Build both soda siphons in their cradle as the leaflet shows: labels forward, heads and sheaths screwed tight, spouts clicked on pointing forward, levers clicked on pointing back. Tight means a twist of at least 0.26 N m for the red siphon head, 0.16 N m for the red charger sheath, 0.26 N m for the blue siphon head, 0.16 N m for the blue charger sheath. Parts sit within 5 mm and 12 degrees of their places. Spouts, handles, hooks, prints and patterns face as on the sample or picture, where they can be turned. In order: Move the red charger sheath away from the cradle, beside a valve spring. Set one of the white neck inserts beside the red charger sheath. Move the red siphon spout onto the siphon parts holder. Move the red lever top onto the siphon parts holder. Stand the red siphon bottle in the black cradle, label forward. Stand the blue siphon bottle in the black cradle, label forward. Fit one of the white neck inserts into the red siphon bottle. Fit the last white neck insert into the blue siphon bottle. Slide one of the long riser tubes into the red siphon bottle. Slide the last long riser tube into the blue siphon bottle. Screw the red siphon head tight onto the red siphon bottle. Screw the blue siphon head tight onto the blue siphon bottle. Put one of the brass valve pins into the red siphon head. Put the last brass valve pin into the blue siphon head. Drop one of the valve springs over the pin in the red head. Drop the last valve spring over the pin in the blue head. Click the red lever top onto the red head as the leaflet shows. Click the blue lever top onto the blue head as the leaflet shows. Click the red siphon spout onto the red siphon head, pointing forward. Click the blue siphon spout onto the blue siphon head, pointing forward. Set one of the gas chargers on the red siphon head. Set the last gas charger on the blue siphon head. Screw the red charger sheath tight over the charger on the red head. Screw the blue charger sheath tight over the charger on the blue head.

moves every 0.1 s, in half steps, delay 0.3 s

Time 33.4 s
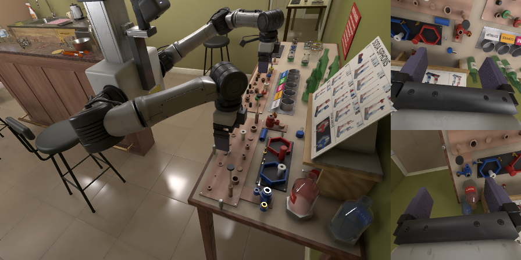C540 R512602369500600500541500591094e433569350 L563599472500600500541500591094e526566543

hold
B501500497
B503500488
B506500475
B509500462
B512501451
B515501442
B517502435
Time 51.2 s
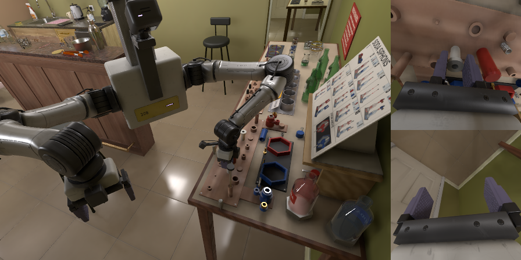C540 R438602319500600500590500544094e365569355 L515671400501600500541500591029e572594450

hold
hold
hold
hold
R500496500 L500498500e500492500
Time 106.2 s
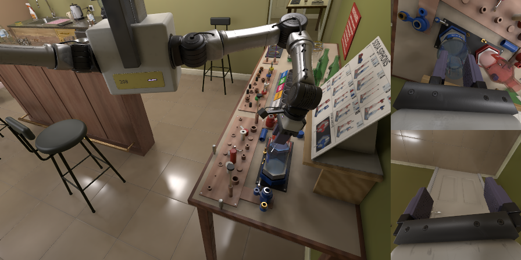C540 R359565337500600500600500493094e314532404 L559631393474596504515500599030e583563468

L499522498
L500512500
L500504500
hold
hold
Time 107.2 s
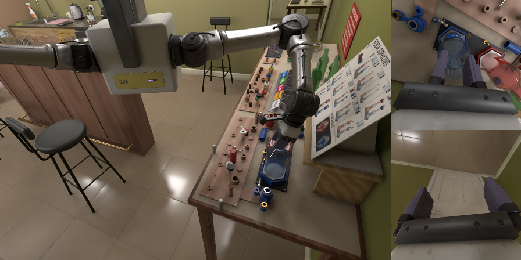C540 R359565337500600500600500493094e314532405 L559638393474596504515500599030e583564466

hold
L500498500
L502488499
L504474499
L506454500
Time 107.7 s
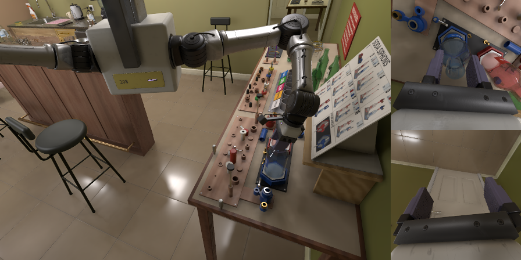C540 R359565337500600500600500493094e314532404 L559638393474596504515500599043e583564466

L508440499
L508446499
L504464501
L502484499
L500496500
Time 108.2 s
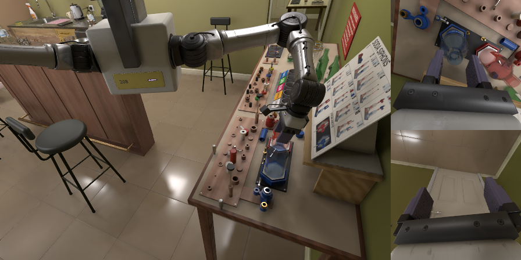C540 R359565337500600500600500493094e314532405 L561627392474596504515500599043e583562469

hold
hold
B500499504
B499497514
L500500500 B498495528
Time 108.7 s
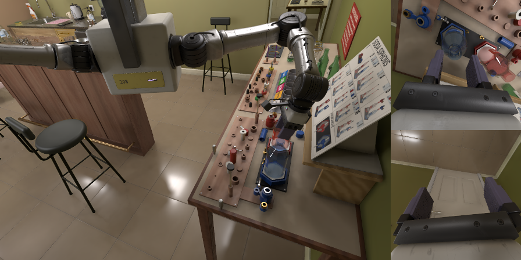C540 R359565337500600500600500493094e314532405 L561624392474596504515500599043e583562470

B497493542
B496490554
B495488563
B494487570
B493487572
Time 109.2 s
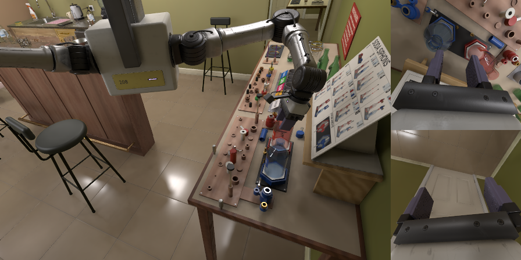C540 R373565331500600500600500505094e321532392 L567624410474596501503500600043e579562489

B492488572
B491489568
B492491562
B493492553
B495494541
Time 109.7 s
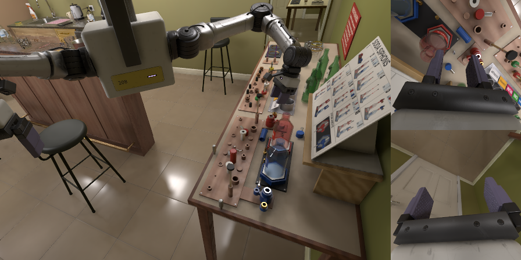C540 R403565324500600500596500529094e335532373 L572624448474596494479500598043e567562524

B496497527
B498499512
hold
hold
hold
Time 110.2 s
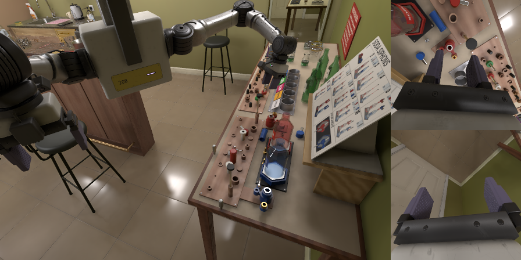C540 R423565325500600500590500544094e351532361 L571624474475596490464500593043e551562552

hold
hold
hold
L494500496500500500513
L485502488501500497500
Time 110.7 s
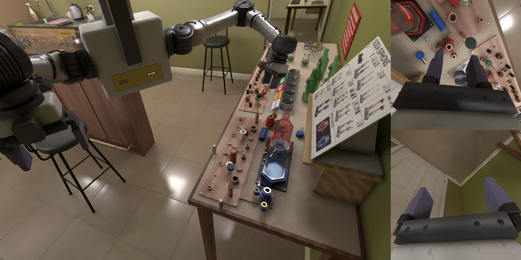C540 R423565325500600500590500544094e351532361 L571624474475596490464500593043e551562552

L473508478502500495500
L461518469504500492500
L452532460503500490500
L444546457504500488500
L441560455504500488500
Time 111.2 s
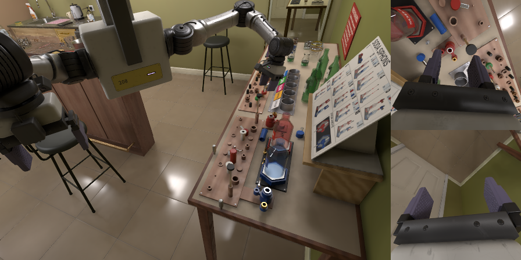C540 R423565325500600500590500544094e351532361 L567625471478597491464500593054e552562551

L443568455504500488500
L446572456506500487500
L448574457506500487500
L452572460504502488500
L454570466504502488500
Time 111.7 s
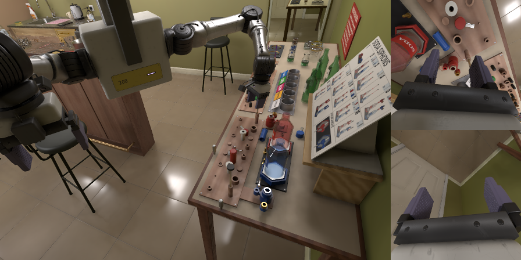C540 R423565325500600500590500544094e351532361 L550642458490599497464500593056e560569536

L465564474503500490500
L479556482
L491540493
L497526499
L500512500
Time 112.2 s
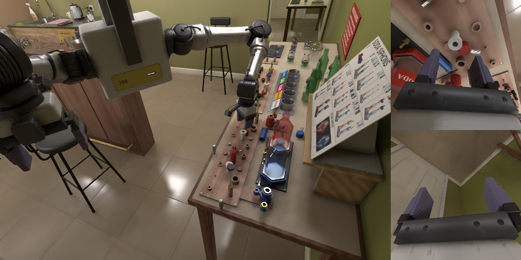C540 R423565325500600500590500544094e351532361 L540659450499600500464500593056e565580522

hold
hold
hold
L500506500501500497500
L500514500
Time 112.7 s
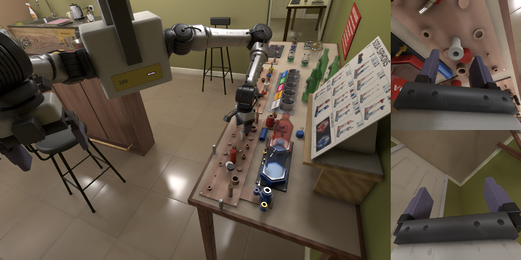C540 R423565325500600500590500544094e351532361 L539664449499600500464500593056e565583519

L500522500e502504489
L501526502
L500522500
L498518501
L500510500
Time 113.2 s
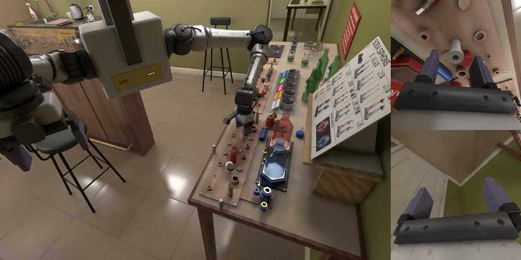C540 R423565325500600500590500544094e351532361 L539668449500600500464500593056e565585516

hold
hold
L500500500500500500471
hold
hold
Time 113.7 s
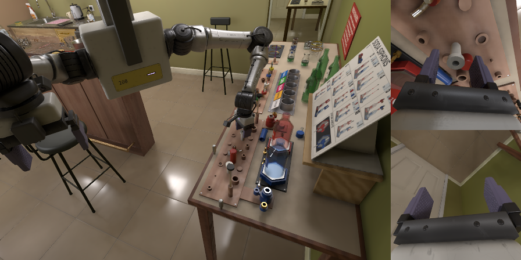C540 R423565325500600500590500544094e351532361 L539671449500600500464500593056e565586516

hold
hold
hold
hold
hold
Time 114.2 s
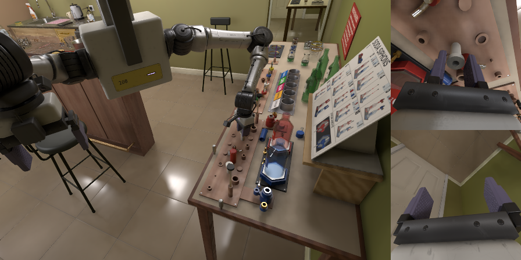C540 R423565325500600500590500544094e351532361 L539671449500600500464500593030e565586516

L500490500
L500478500
L506458498
L512442493
L527426486
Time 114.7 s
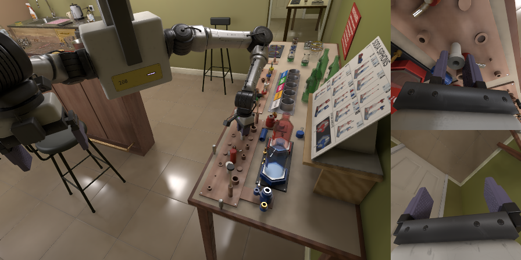C540 R423565325500600500590500544094e351532361 L539669449500600500464500593030e565585516

L541418479
L551414475
L552414475
L554414474
L554414474
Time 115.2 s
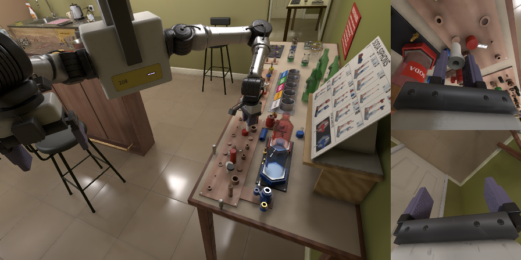C540 R423565325500600500590500544094e351532361 L548648445500600500464500593030e565578521

L554414474
L554418474
L556424473
L554436474
L549456476e507490472
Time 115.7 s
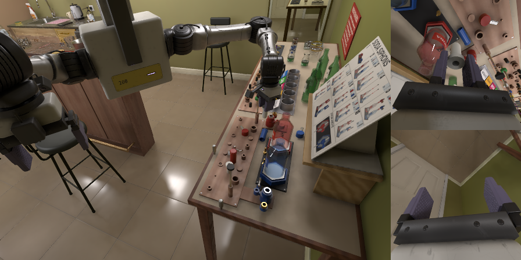C540 R423565325500600500590500544094e351532361 L561627439500600500464500593030e566574520

L542478481
L538500482
L534518483
L522524490
L509522497
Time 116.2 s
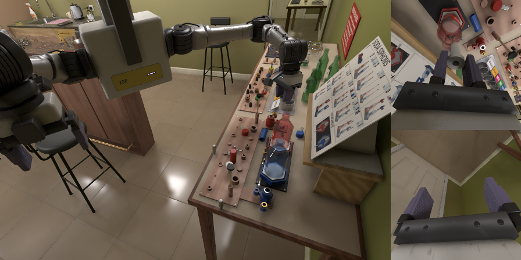C540 R423565325500600500590500544094e351532361 L575615432500600500464500593030e567573513

L502514499
hold
L500500500
hold
hold
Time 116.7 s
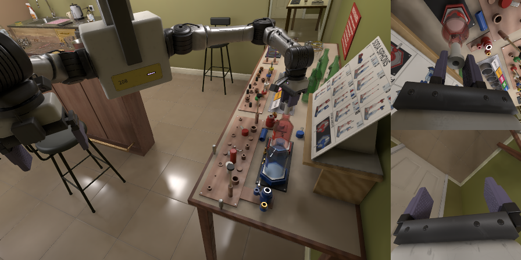C540 R423565325500600500590500544094e351532361 L578619430500600500464500593030e568574511

L502504499
L502510499
L500516500
L500520500
L500528500
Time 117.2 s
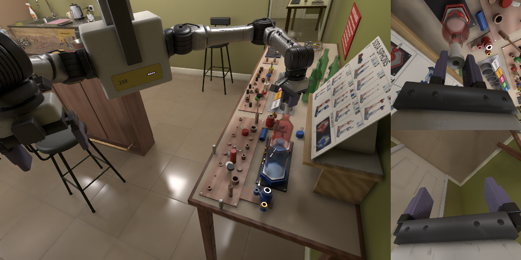C540 R423565325500600500590500544094e351532361 L579620430500600500464500593030e568574511

L500534500
L500538500
L500536500
L500526500
L501518502
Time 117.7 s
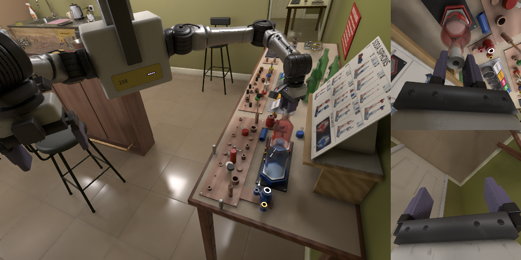C540 R423565325500600500590500544094e351532361 L579628430500600500464500593030e568576511

hold
hold
hold
L500500500500500500513
hold
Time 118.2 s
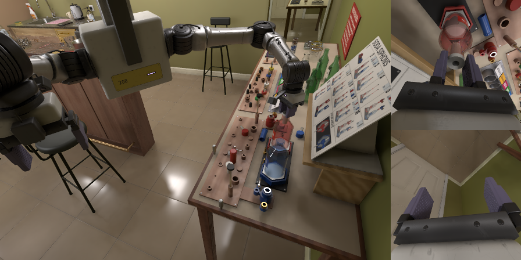C540 R423565325500600500590500544094e351532361 L579633430500600500464500593030e567577511

hold
hold
hold
hold
L500494500
